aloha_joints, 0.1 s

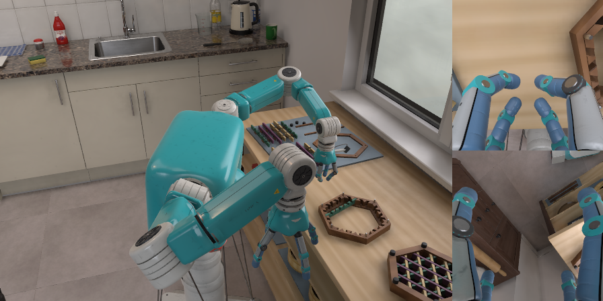R joints 167 108 -126 110 120 -115 -1, 303 -445 344, 0 0 -100, 83 56 0, 126, tips 0 -73 123, 72 0 123, 0 72 123, -72 0 123. L joints 94 68 -90 114 -84 74 41, 435 246 76, 1 0 -100, 92 -39 0, 26, tips 0 20 123, 20 0 123, 0 -19 123, -20 0 123. Torso joints 318. Base. Camera 292 -1095 974, -14 85 -51, 99 15 -3
[1.643, 1.182, -1.570, 1.996, -1.458, 1.294, 0.721, 0.20, 0.000, 0.020, 0.123, 0.020, 0.000, 0.123, 0.000, -0.019, 0.123, -0.020, 0.000, 0.123, 2.907, 1.888, -2.207, 1.928, 2.096, -2.006, -0.013, 1.00, 0.000, -0.073, 0.123, 0.072, 0.000, 0.123, 0.000, 0.072, 0.123, -0.072, 0.000, 0.123, 0.318, 0.000, 0.000, 0.000]

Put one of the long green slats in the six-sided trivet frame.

[1.616, 1.389, -1.595, 2.146, -1.476, 1.266, 0.458, 0.21, 0.000, 0.020, 0.122, 0.020, 0.000, 0.123, 0.000, -0.020, 0.123, -0.020, 0.000, 0.123, 2.908, 1.890, -2.207, 1.930, 2.095, -2.005, -0.012, 1.00, 0.000, -0.073, 0.123, 0.072, 0.000, 0.123, 0.000, 0.072, 0.123, -0.072, 0.000, 0.123, 0.318, 0.000, 0.000, 0.000]
